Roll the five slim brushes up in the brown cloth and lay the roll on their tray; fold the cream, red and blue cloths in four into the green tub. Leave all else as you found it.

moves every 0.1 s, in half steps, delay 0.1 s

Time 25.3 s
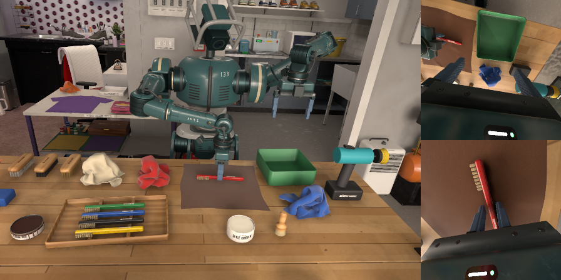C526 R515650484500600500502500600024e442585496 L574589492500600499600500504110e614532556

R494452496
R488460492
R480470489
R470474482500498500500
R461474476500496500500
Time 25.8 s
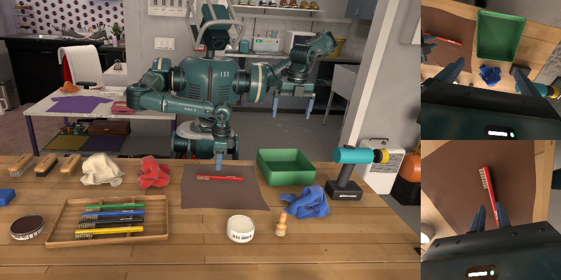C526 R512639482500600500502500600024e438579496 L574589492500600499600500504110e614532556

R451476469500496500500
R445478465500496500500
R439478461501496502500e454486509
R433480457501494502500e456482510
R430482454500494500500
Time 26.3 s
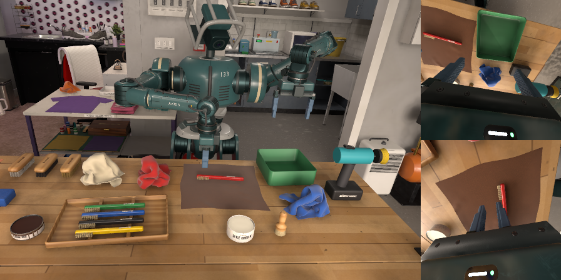C526 R499632474500600500498500600024e427576497 L574589492500600499600500504110e614532556

R427484453500496500500
R426484452500496500500
R429488453500494500500
R430490454500494500500
R433492457500496500500
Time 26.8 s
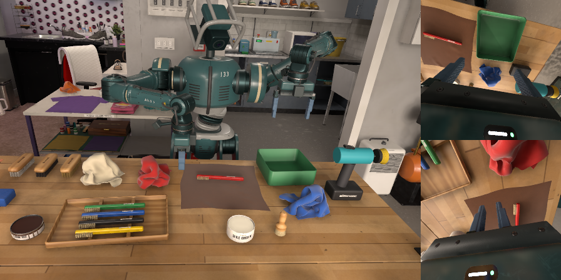C526 R479628461500600500493500600024e416575501 L574589492500600499600500504110e614532556

R437494460500496500500
R439498461498496501500e482496508
R442502462e485496506
R445504463498498501500e489500505
R440510463496496502500e487502506
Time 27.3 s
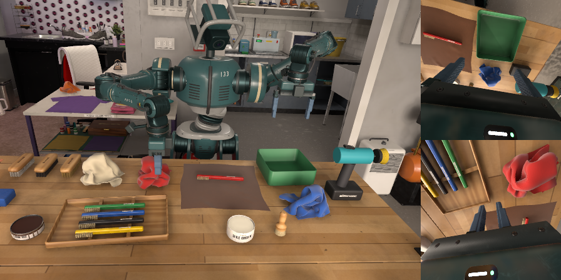C526 R462627449500600500489500599024e410575504 L574589492500600499600500504110e614532556

R438514459496496500500
R438518459496498500500
R439522461494498501500
R443522464494498501500
R448524466494498501500
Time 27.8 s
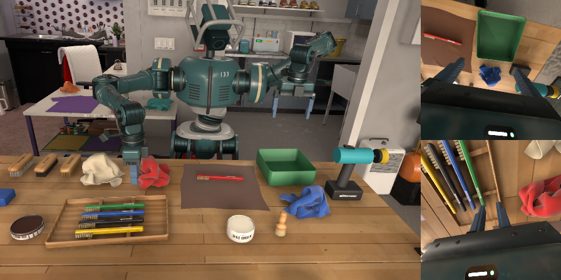C526 R445631438500600496486504599024e406577505 L574589492500600499600500504110e614532556

R454524470494498501500
R463524475496498500500
R474524481
R484524488498500501500
R492526492498500501500
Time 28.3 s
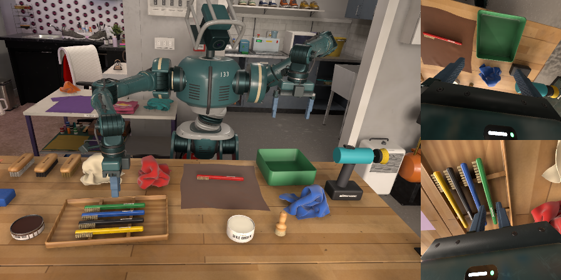C526 R434638431500600492485508599024e406581505 L574589492500600499600500504110e614532556

R496526495
R498522496
R499518498
R499510498
hold
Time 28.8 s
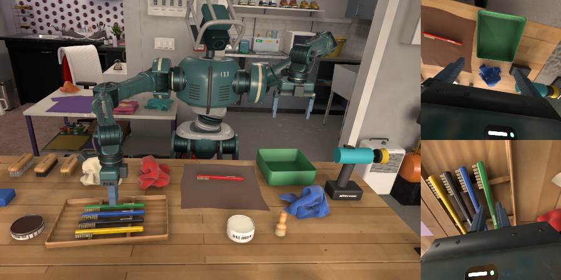C526 R433644429500600492485508598024e407584505 L574589492500600499600500504110e614532556

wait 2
R500502500
R500508500
R500512500
R500512500
R500510500
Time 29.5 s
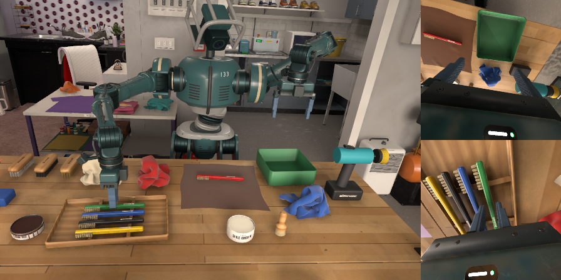C526 R432646429500600492485508598024e407585505 L574589492500600499600500504110e614532556

R500510500
R500508500
R500504500
hold
hold
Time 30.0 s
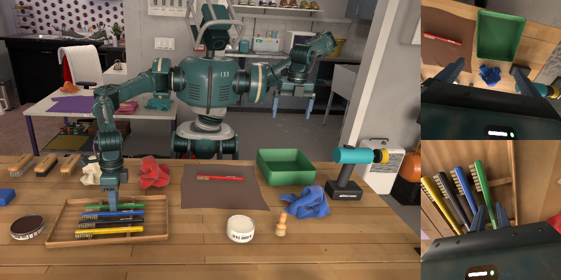C526 R433648429500600492485508598024e407586505 L574589492500600499600500504110e614532556

R500500500500500500483
hold
hold
hold
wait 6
R501488502e496488502
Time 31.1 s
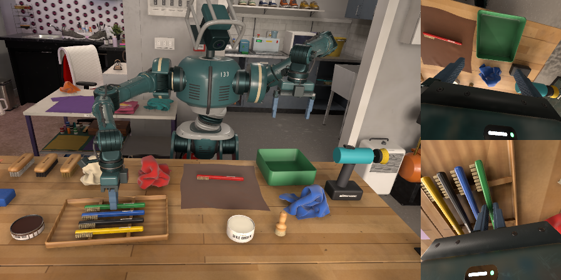C526 R433648429500600492485508598012e407586504 L574589492500600499600500504110e614532556

R501476502e493482505
R502466504e495482502
R502462505e495482502
R502462505
R505466507
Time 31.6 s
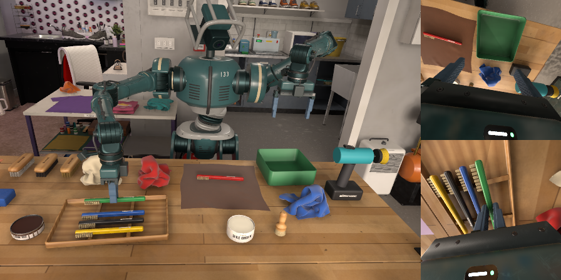C526 R433642430500600491485509598012e406582505 L574589492500600499600500504110e614532556

R511470506
R517474510
R530474513
R540474515502502499500
R549476518502504499500
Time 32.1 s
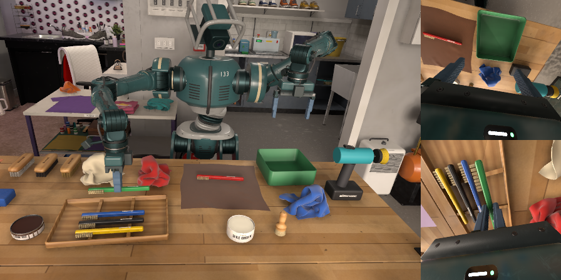C526 R437633432500600491485509598012e405578506 L574589492500600499600500504110e614532555

R556480519502504499500
R562482523e518484490
R565484524504502500500
R562488523504504498500
R559494524502504499500
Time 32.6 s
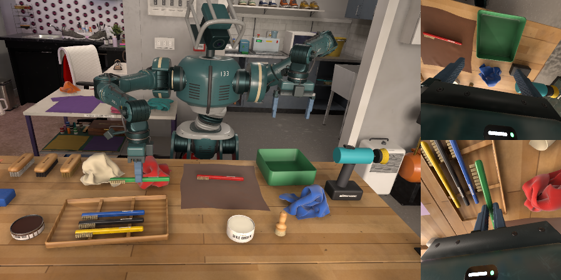C526 R451628437500600493487507599012e409575503 L574589492500600499600500504110e614532555

R559498529502502499500
R561502534502502499500
R563504540503502501500
R568506545503502501500e521498493
R570510550504504498500e523496492
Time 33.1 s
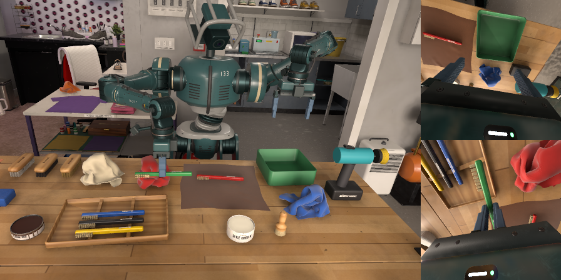C526 R468627446500600495490505599012e415575501 L574589492500600499600500504110e614532555

R572510554504504498500
R572510554
R570514555503502501500
R567514554504502500500
R564514551
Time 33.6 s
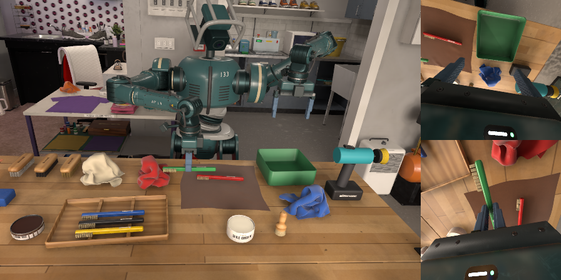C526 R489630462500600498493502600012e422575499 L574589492500600499600500504110e614532556

R559516546502502499500e540500491
R555516541
R548516534
R542516525
R532520519
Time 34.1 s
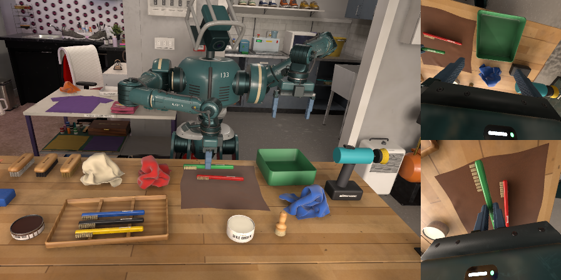C526 R504634474500600499495501600012e432577496 L574589492500600499600500504110e614533556

R527524512
R524526509
R524530509
R521530508
R518528507
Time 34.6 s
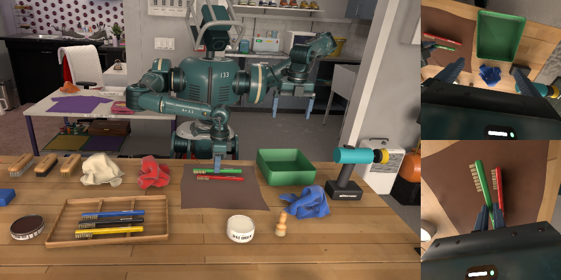C526 R512641478500600500495500600012e439581496 L574589492500600499600500504110e614533556

R514524507
R511520506
hold
hold
R500500500
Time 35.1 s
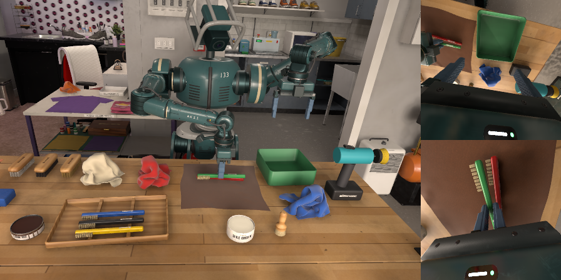C526 R516647479500600499494501600012e443584496 L574589492500600499600500504110e614533556

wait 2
R500504500500502500500
R500510500
R500512500
R500510500503502501500
R500506500
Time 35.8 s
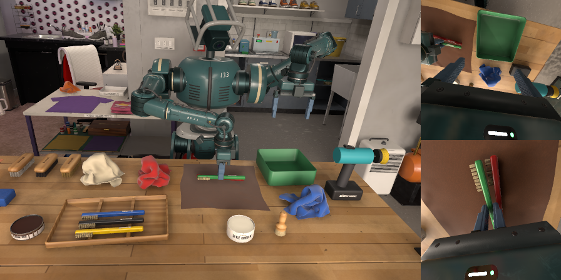C526 R516649479500600500495500600012e443585496 L574589492500600499600500504110e614533556

R500502500500500500500
hold
hold
R500500500500500500510
R500500500500500500506
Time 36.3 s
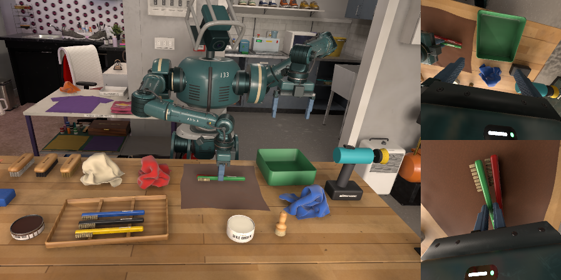C526 R516650479500600500496500600012e443585496 L574589492500600499600500504110e614533556

hold
hold
R500500500500500500506
hold
hold
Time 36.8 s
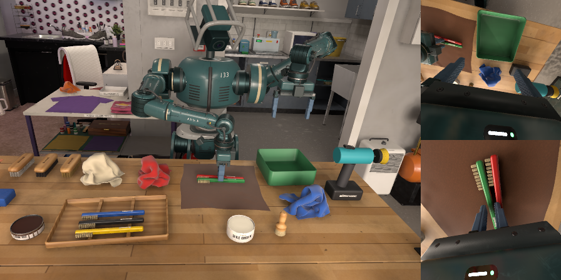C526 R516650479500600500496500600020e443585496 L574589492500600499600500504110e614533556

hold
R500496500
R497484499
R497472499
R497462499
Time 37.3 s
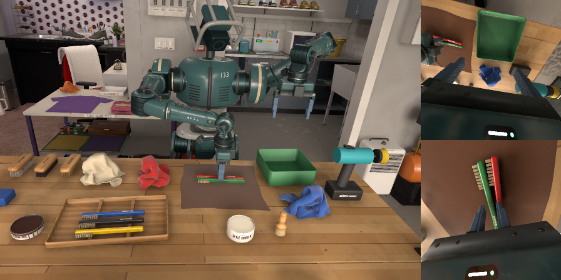C526 R516647479500600500496500600024e443585496 L574589492500600499600500504110e614533556

R497458497e495474498
R490464493e489476500
R483472490e483484501
R471478484498498501500e477484502
R462476477
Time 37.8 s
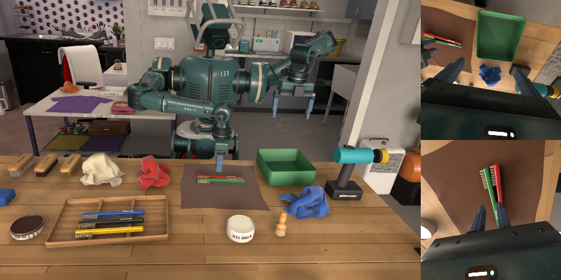C526 R513638478500600500496500600024e440579496 L574589492500600499600500504110e614532555

R453476473497498499500
R444478468496498500500
R436480465496498500500
R433480462496498500500
R430482459494498501500
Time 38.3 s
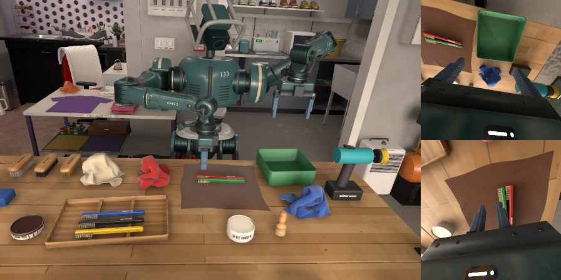C526 R500632470500600497494503600024e428576497 L574589492500600499600500504110e614532556

R427484458494498501500
R426486456496498500500e451488517
R426488456496498500500
R429490457494496501500
R433492457494496501500
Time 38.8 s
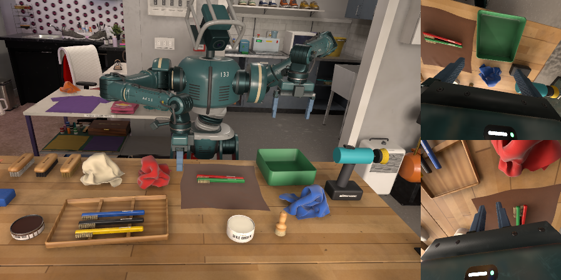C526 R478628457501600491491509599024e415574501 L574589492500600499600500504110e614532556

R438494459494498501500
R442498462495498502500
R447500464495498502500
R450504465496498500500
R448506462495498498500
